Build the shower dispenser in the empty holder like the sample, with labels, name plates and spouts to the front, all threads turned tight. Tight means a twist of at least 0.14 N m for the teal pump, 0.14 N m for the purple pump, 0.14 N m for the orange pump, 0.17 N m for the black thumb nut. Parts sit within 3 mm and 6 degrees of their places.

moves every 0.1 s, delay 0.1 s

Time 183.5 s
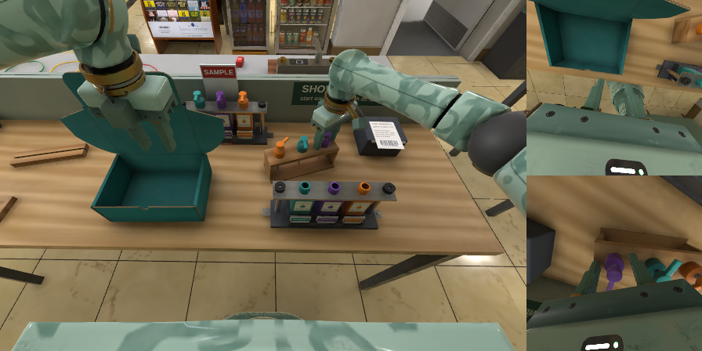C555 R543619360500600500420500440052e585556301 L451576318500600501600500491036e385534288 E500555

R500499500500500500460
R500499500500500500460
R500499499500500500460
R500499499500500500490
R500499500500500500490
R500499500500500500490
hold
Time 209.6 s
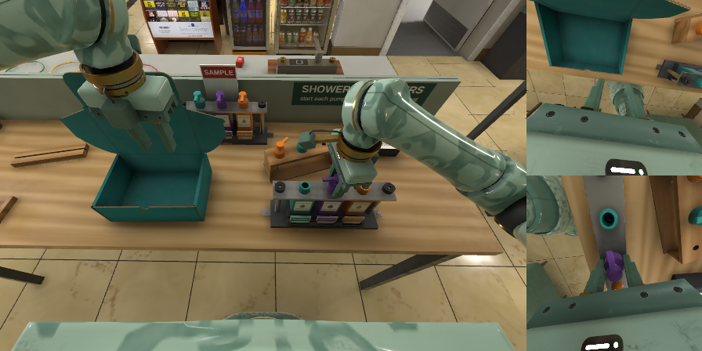C555 R539606314500600500489500599031e600574285 L451576318500600501600500491036e385534288 E500555

R500500500500513500500
R500500500500535501500
R500500500500551501500e506489503
R500500500500556501500
R500500500500557501500
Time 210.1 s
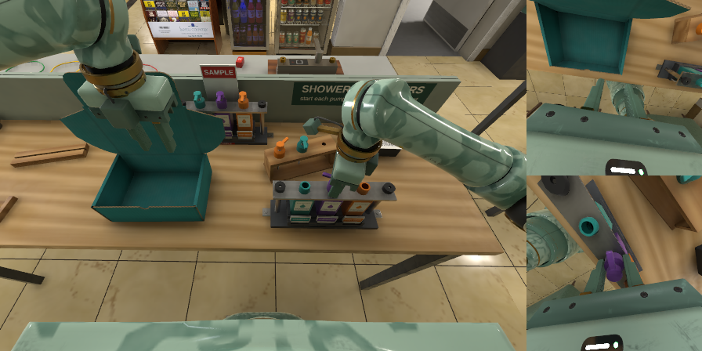C555 R539606314500600500552500585031e603569286 L451576318500600501600500491036e385534288 E500555

R500500500500557501500
R500500500500557501500e504489502
R500500500500557501500
R500500500500557501500
R500500500500557501500
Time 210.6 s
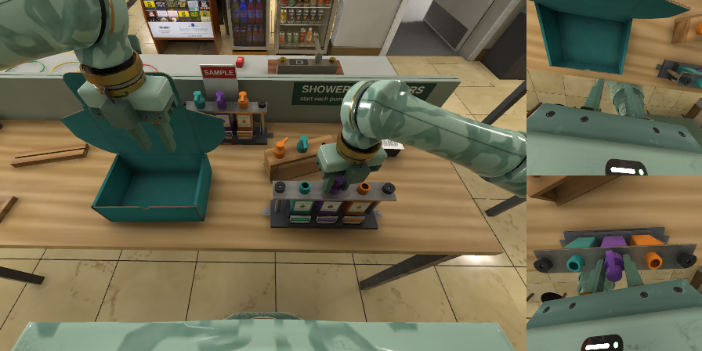C555 R539607314501600500600499496031e605562288 L451576319500600501600500491036e385534288 E500555

R500500500500557501500
R500500500500557501500e502491502
R500500500500557502500
R500500501501557502500
R500500501501557501500
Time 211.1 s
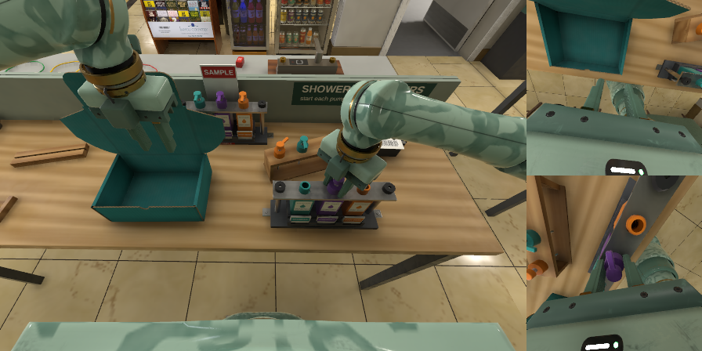C555 R539607314500600500546500411031e607556289 L451576318500600501600500491036e385534288 E500555

R500500501500557501500
R500500500500557501500
R500500500501557501500e501492501
R500500500501557501500
R500500500500557500500
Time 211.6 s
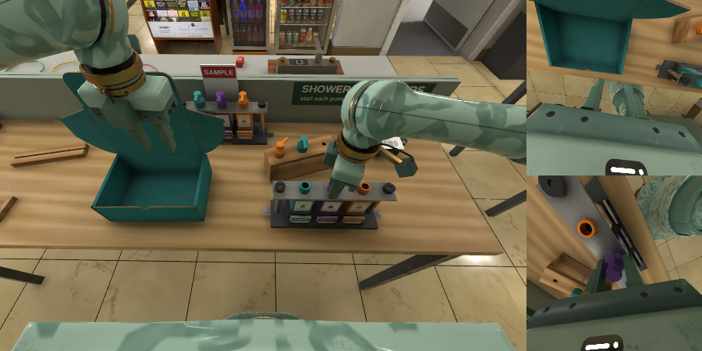C555 R539607314500600500445500417031e607550290 L451576318500600501600500491036e385534288 E500555

R500500500500557500500
R500500499500557501500
R500499499501551501500
R500499499500540501500
R500499500500533501500
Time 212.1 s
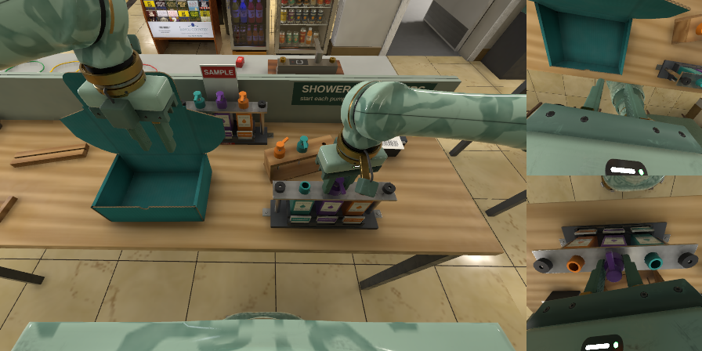C555 R539607314500600500400500495031e607544291 L451576318500600501600500491036e385534288 E500555

R500499500500532501500e500498500
R500499500500532501500
R500500500500531501500
R500500500500525500500
R500500499500513500500
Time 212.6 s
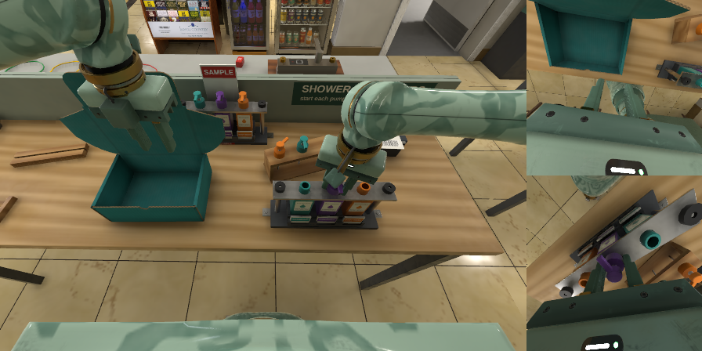C555 R539607314501600500412500547032e607542292 L451576318500600501600500491036e385534288 E500555

hold
hold
R500499499500501501513
hold
hold
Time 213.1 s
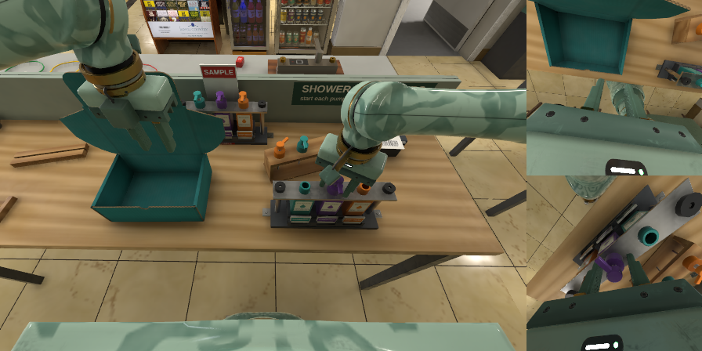C555 R539607314500600500413500550044e607542292 L451576318500600501600500491036e385534288 E500555

hold
hold
R500500500
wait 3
R500488499
R500475499
R500468499
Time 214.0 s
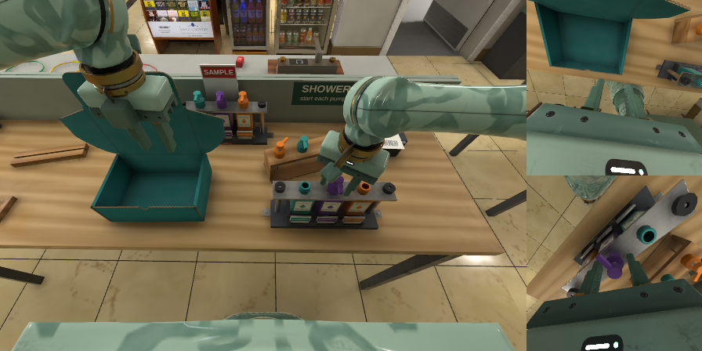C555 R539602314500600501413499550044e608539291 L451576318500600501600500491036e385534288 E500555

R500466499
R500469499
R500473500500499499500
R500480501500495499500
R499487503500489500508
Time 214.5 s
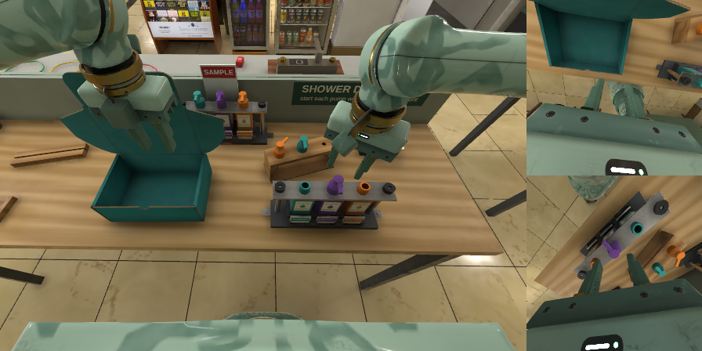C555 R539587314500600501412500547044e608529291 L451576318500600501600500491036e385534288 E500555

R498494508500476500500
R496498513500464499500e493513507
R495502515500456499500
R495505516500452499500
R495507516500451499500
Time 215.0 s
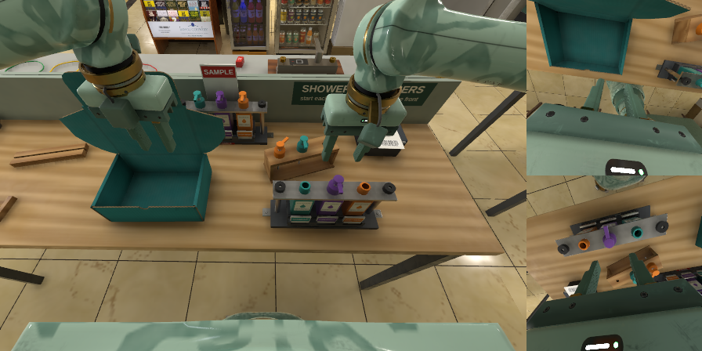C555 R537586320500600500402500483052e604535294 L451576318500600501600500491036e385534288 E500555

R496507516501451500500
R496507517501451500500e490523505
R496507517501451499500e488524505
R495508516501450499500
R495507516501451499500
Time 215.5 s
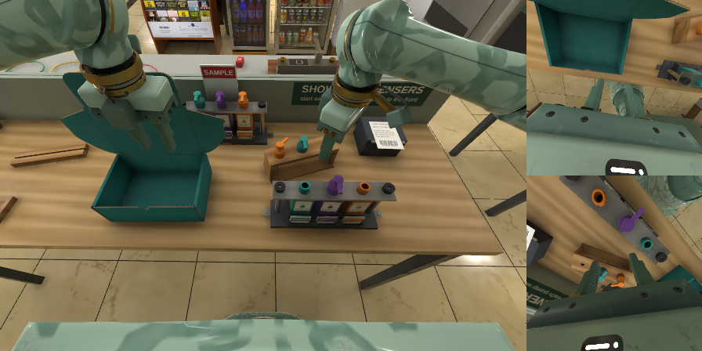C555 R534591330500600500454500411052e598547297 L451576319500600501600500491036e385534288 E500555

R495507517501451499500
R495507516500451500500e484522504
R495507516500451500500e483523503
R496507517501451499500e483521502
R496506517502451499500e482520502
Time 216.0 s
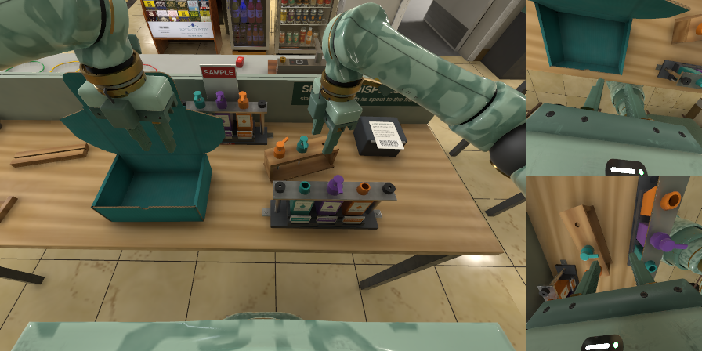C555 R532595339500600499542499409052e589557299 L451576318500600501600500491036e385534288 E500555

R495507516501451500500e480520501
R495507516501451500500e482513502
R495507516501450499500e484508503
R495507516501450499500e484506503
R495506517501451500500e482508502
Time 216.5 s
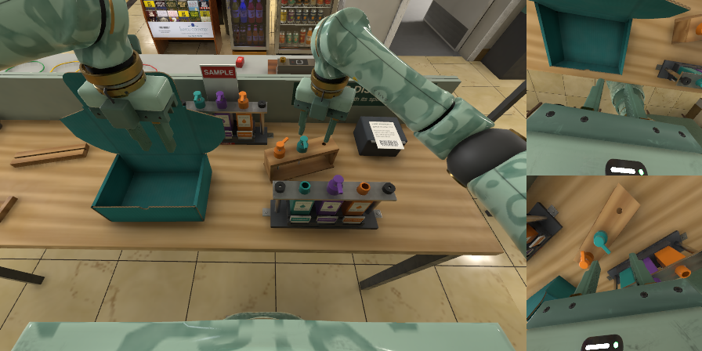C555 R529599348500600499598499479052e580564301 L451576318500600501600500491036e385534288 E500555

R495505517501452500500e483505502
R496506515501454500500e483505502
R497505513501462500500
R497504509501473500500
R498501505502485500500
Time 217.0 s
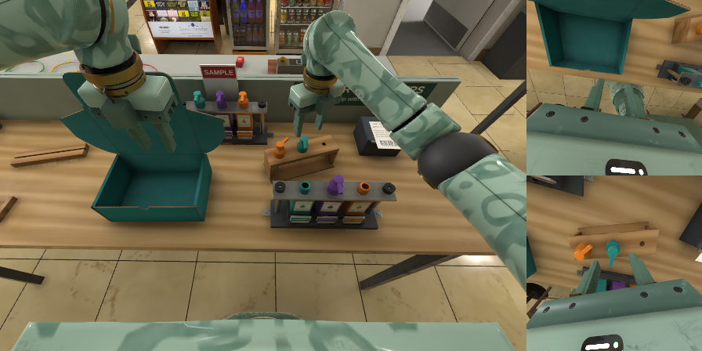C555 R527602355500600499586501551052e571567301 L451576318500600501600500491036e385534288 E500555

hold
hold
hold
hold
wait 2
R500509498
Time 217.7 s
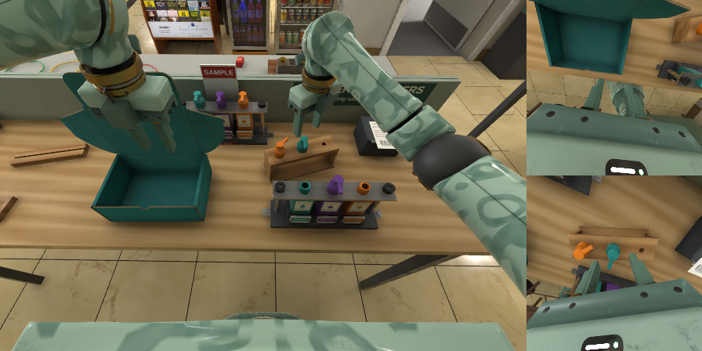C555 R527602356500600501584500554052e570567301 L451576318500600501600500491036e385534288 E500555

R499520497
R499529498
R500533499
R500528499
R500520500500500500500
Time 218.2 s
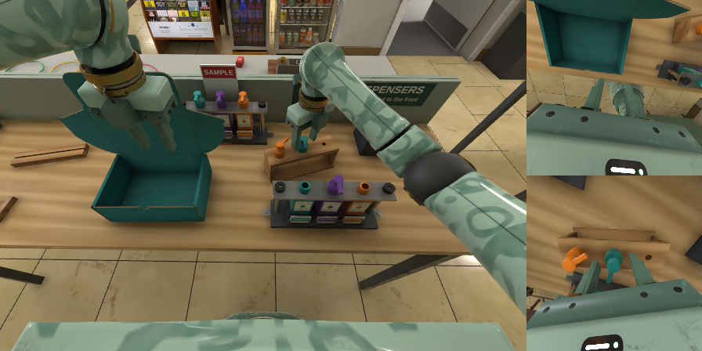C555 R527616355500600500584500554052e569575297 L451576318500600501600500491036e385534288 E500555

R500510500
hold
hold
hold
R500499499500500500460
R500499500500500500460
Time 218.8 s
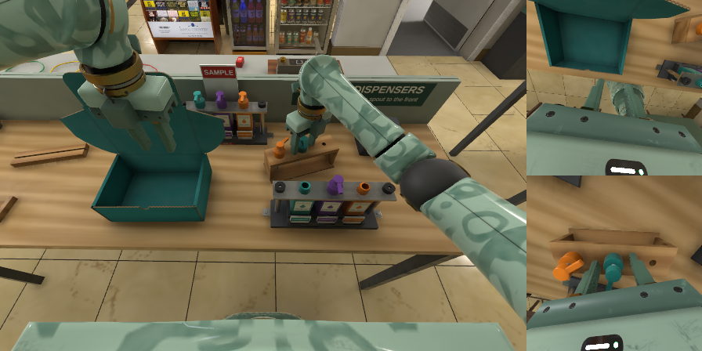C555 R527619355500600500584500554048e568576297 L451576318500600501600500491036e385534288 E500555

R500499500500500500467
hold
hold
hold
R500488499
R500475499
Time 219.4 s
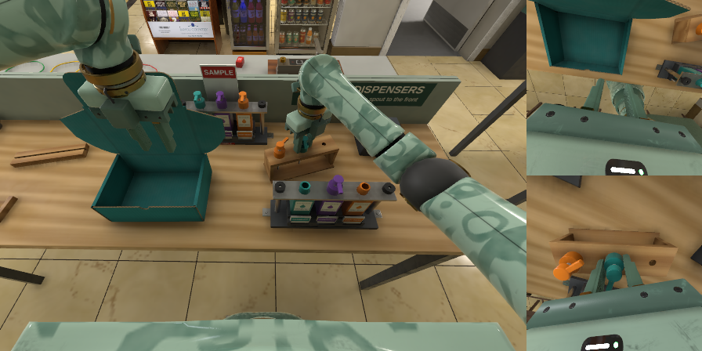C555 R526617355500600500584500554031e568576297 L451576318500600501600500491036e385534288 E500555

R500467499
R500465499
R500464500
R500464500e508471511
R500468499e508472509
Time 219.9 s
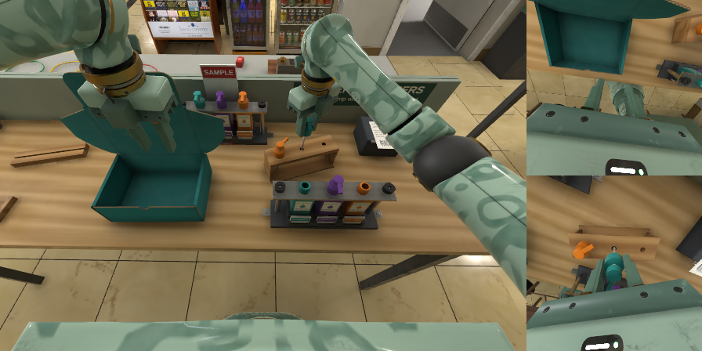C555 R526599355500600500584500554031e572564302 L451576318500600501600500491036e385534288 E500555

R500473498e506477507
R499479495e508481505
R499483489e512482503
R498484475500501500500e520484499
R495483460
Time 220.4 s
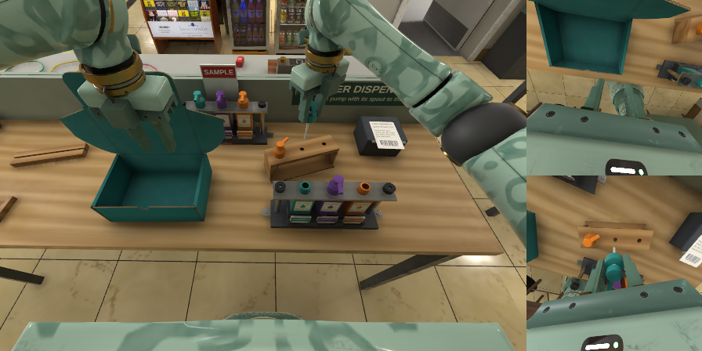C555 R526588350500600501584499554031e578554304 L451576318500600501600500491036e385534288 E500555

R494485447500502500500
R494487441499503500500
R494489441
R494492447499502501500
R495497459
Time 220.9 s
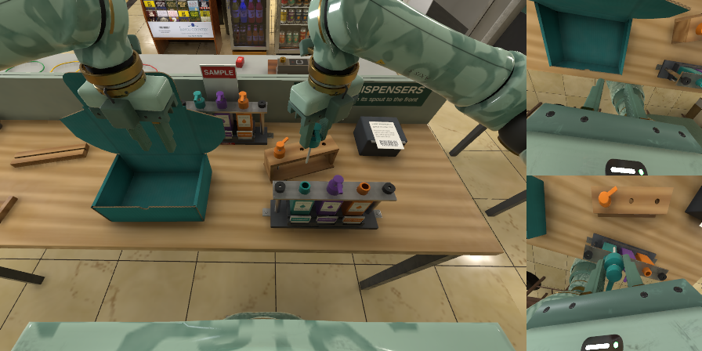C555 R523581321500600502586499551031e590545302 L451576318500600501600500491036e385534288 E500555

R497502473499501500500
R498502486
hold
hold
hold
hold
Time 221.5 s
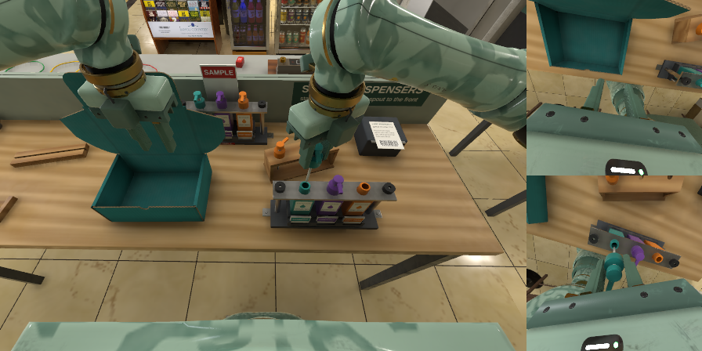C555 R522582314500600501587500550031e591544301 L451576318500600501600500491036e385534288 E500555

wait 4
R500511500
R501523500500499500500e500524496
R501531500e500532494
R500534500
R500532499
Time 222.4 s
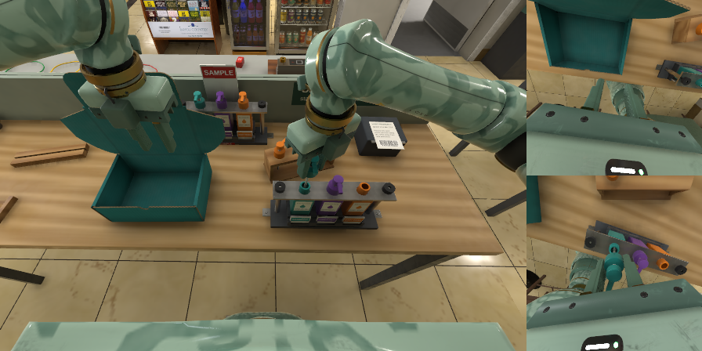C555 R522594314500600501586500551031e591556299 L451576318500600501600500491036e385534288 E500555

R500526499
R500518499
R500512500
R500509500
R500508500
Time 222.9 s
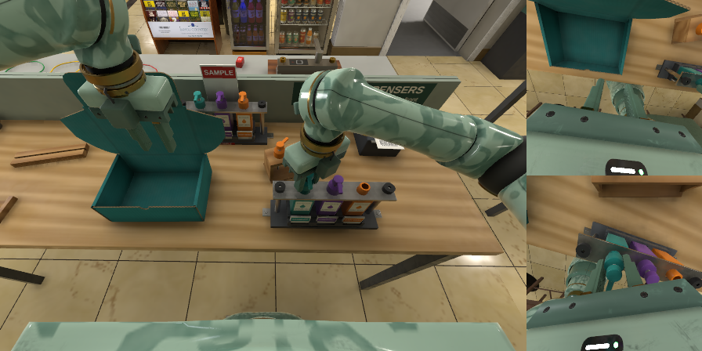C555 R522604314500600501586500551031e591564296 L451576318500600501600500491036e385534288 E500555

R500504500
hold
hold
R500501500501524500500
R500501500500547500500e502490503
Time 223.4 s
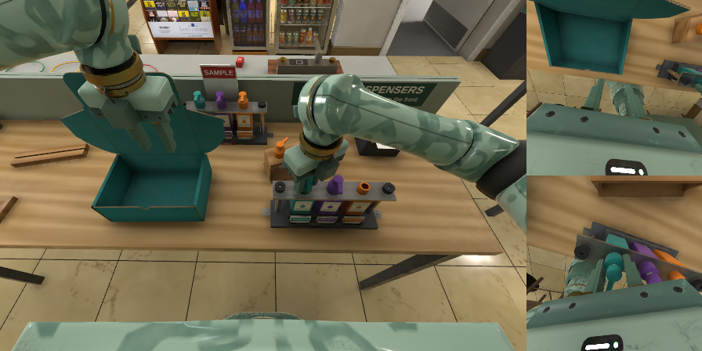C555 R522605314500600501592500539031e591563296 L451576319500600501600500491036e385534288 E500555

R500501500500556500500
R500501500500557500500
R500501500500557501500
R500501500500557501500e502487504
R500501500500557501500
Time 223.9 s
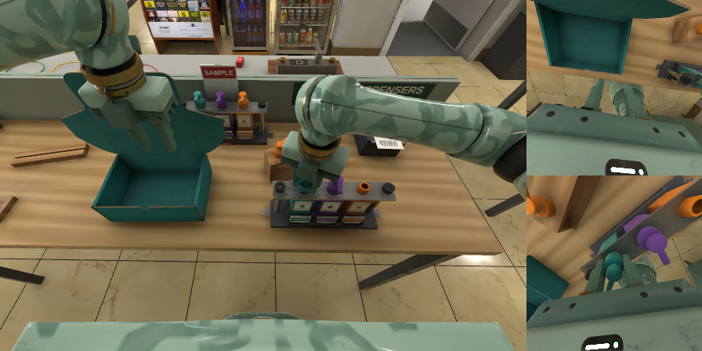C555 R522605314502600501580499440031e592555299 L451576318500600501600500491036e385534288 E500555

R499501500500557501500
R499501500500557501500
R499501500500557501500e502489501
R500501500500557501500
R500501501500557501500
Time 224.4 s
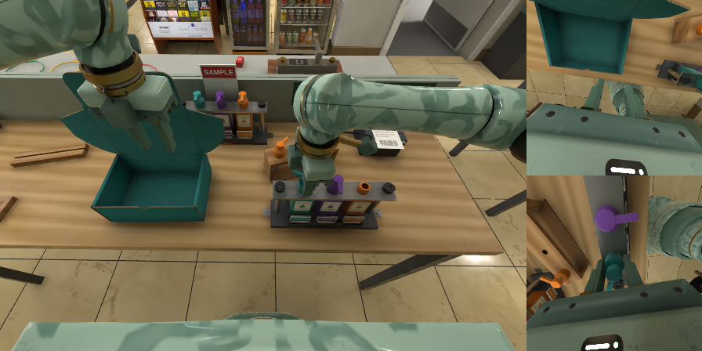C555 R522605314502600499487500401031e592547300 L451576318500600501600500491036e385534288 E500555

R500501501500557501500
R500501501500557501500
R500501500500557501500e502490500
R500501500501557501500
R500501500501557501500
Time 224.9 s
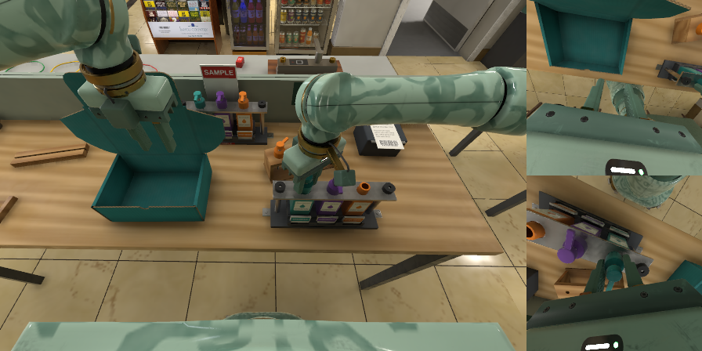C555 R522605314501600499407500463031e592540301 L451576318500600501600500491036e385534288 E500555

R500501501500557501500
R500501500500557501500
R500501500500553501500
R500501500500534501500
hold
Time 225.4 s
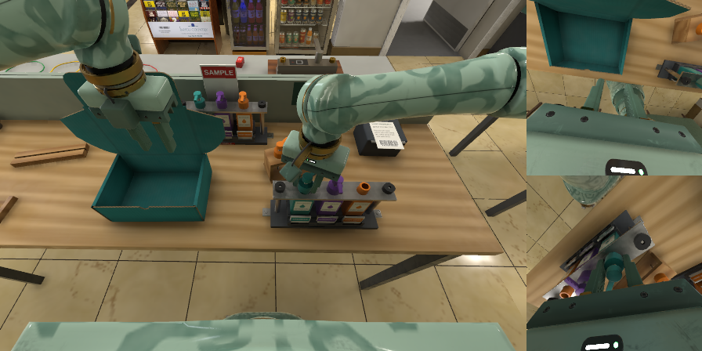C555 R522605314500600499414501551031e591533302 L451576318500600501600500491036e385534288 E500555

hold
hold
R500500500500500501513
hold
hold
hold
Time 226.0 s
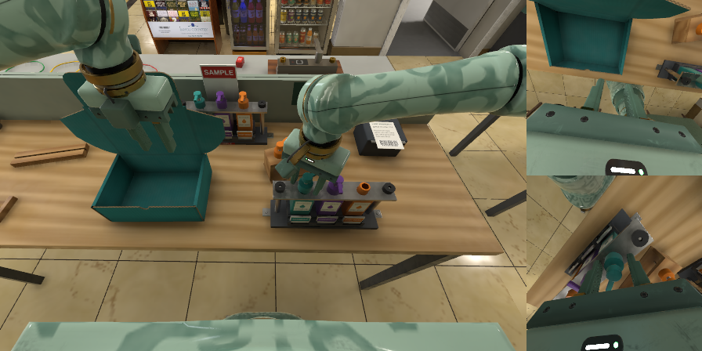C555 R522605314500600499415500553044e592533301 L451576318500600501600500491036e385534288 E500555

R500493499501497501500
R500480499501492500500
R500472499500489500500e502488498
R499472499500488500500
R500480500500478500500
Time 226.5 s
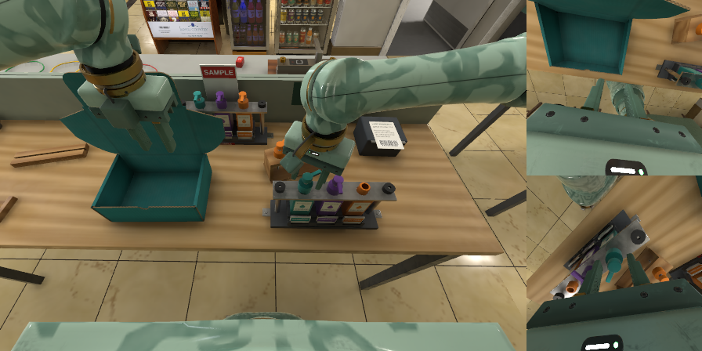C555 R522597314499600499409499542044e593529300 L451576318500600501600500491036e385534288 E500555

R500491500500460499500
R500498500500448499500
R500500499500445499500
R501500499501445499500e500519501
R500500499501444500500
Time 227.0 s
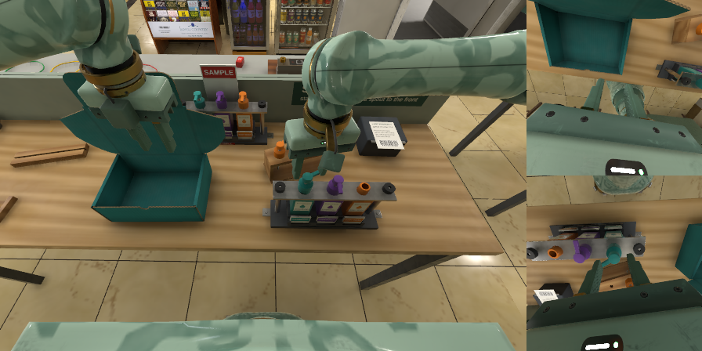C555 R522593314500600499407500463044e593534301 L451576318500600501600500491036e385534288 E500555

R500500500500444500500
R501499500500445499500
R500500500501445499500e498518500
R500500500501444500500
R500500500500444500500
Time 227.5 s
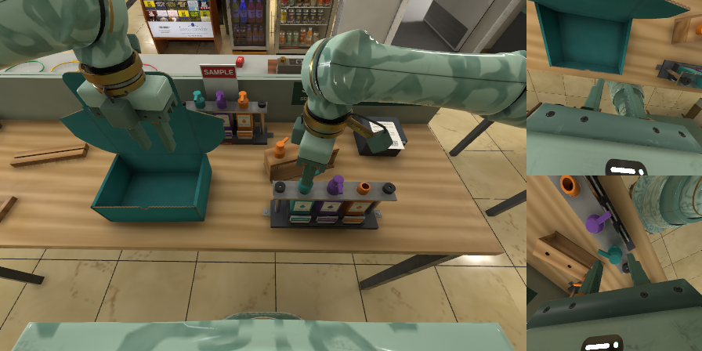C555 R522593314501600500485500401044e593544300 L451576318500600501600500491036e385534288 E500555

R500500499501444499500e497519499
R500500499501444499500
R500500499500444499500
R500499500500445500500e496519497
R500500500500445500500
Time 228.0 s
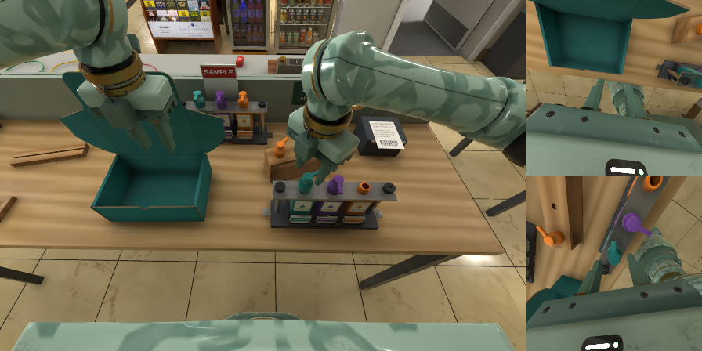C555 R522593314501600500578499437044e591553300 L451576318500600501600500491036e385534288 E500555

R500500499501445500500
R500500499501444499500
R500500500501444499500e497509499
R500500500500444500500e500502500
R500499499500444500500
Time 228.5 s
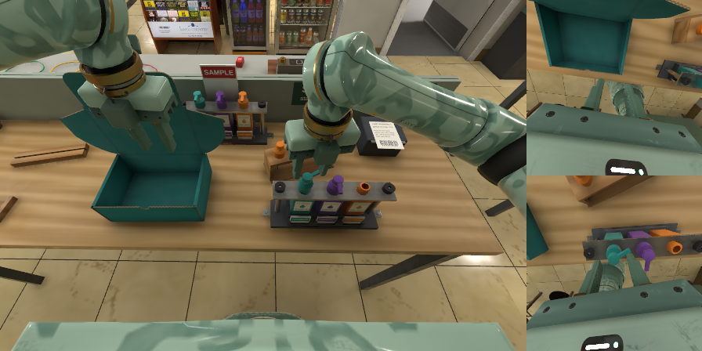C555 R522593314500600501594500535044e589559299 L451576318500600501600500491036e385534288 E500555

R501499499500445499500e500500499
R500500499500445499500e501497500
R500500500500444500500e501498500
R500507500500455500500 L500500499
R500518500501476500500
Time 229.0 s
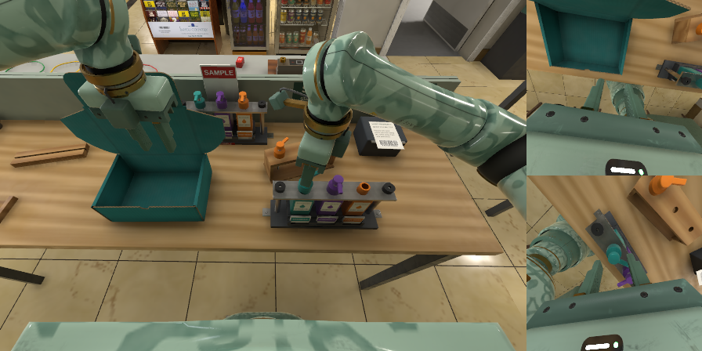C555 R522593314500600500519500598044e589561298 L451576318500600501600500491036e385534288 E500555

R500526499500491500500
R500526499500495500500
R500520499
R500509499
R500502500500499500460
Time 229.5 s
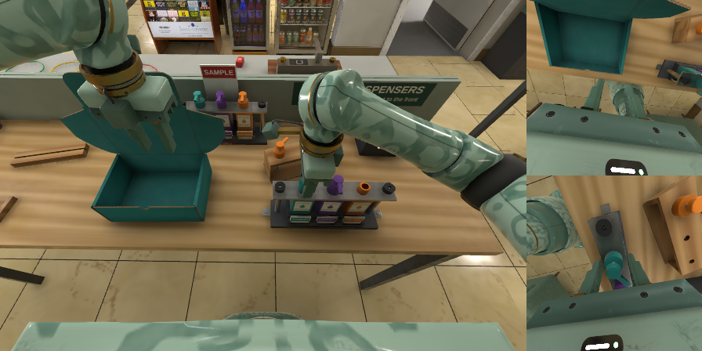C555 R522605314500600500503500600044e588572294 L451576318500600501600500491036e385534288 E500555

R500499500500499500460
R500499500500500500469
hold
R500499500501513500500
R500499500500536500500
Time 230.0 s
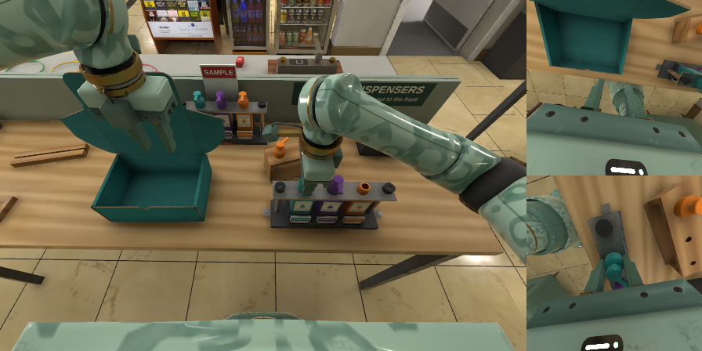C555 R522605314500600500509500600031e588571294 L451576318500600501600500491036e385534288 E500555

R500500500500552500500
R500500500500557500500e505485505
R500500500500557501500
R500500500500557501500
R500500501500558501500
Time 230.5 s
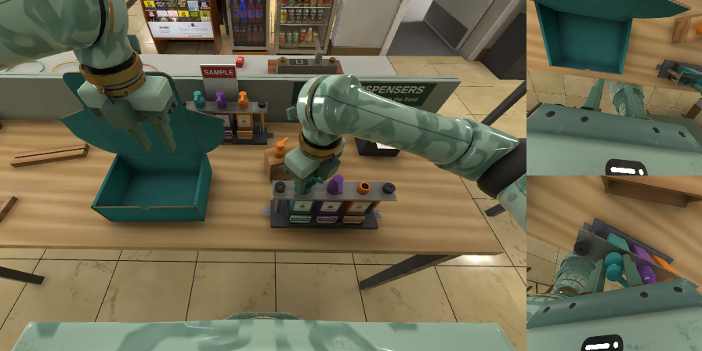C555 R522605314500600500590500545031e591562297 L451576318500600501600500491036e385534288 E500555

R500500501500558501500e503486503
R500500501500558501500
R500500501500558501500
R500500501500557501500
R500500501500557501500e502489502
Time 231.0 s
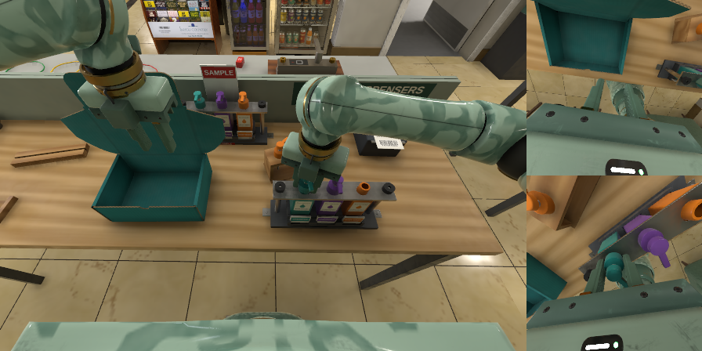C555 R522606314501600499582499443031e592554299 L451576318500600501600500491036e385534288 E500555

R500500501501558501500
R500500501501558501500
R500500501501558501500
R500500501501558501500
R500499500501557501500e501489501
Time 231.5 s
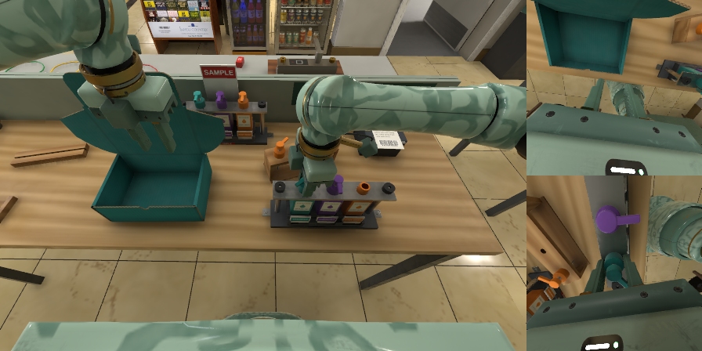C555 R522606314500600499488499401031e593546300 L451576318500600501600500491036e385534288 E500555

R500499500501557501500
R500500500500558501500
R500500500500558500500
R499500500500558500500
R500499500500557501500
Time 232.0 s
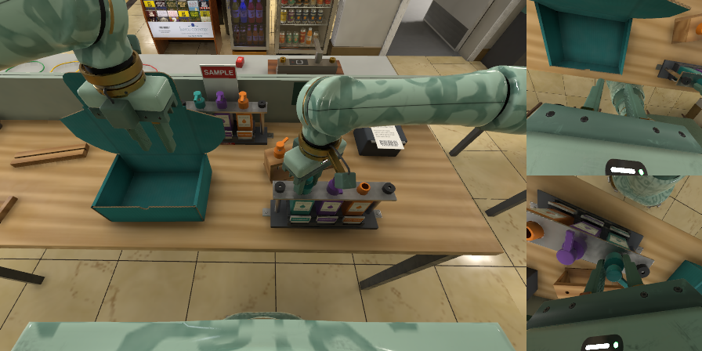C555 R522606314501600499407500463031e592539301 L451576318500600501600500491036e385534288 E500555

R500499500501545501500
R500499499501522501500
hold
hold
R499499500500500500500
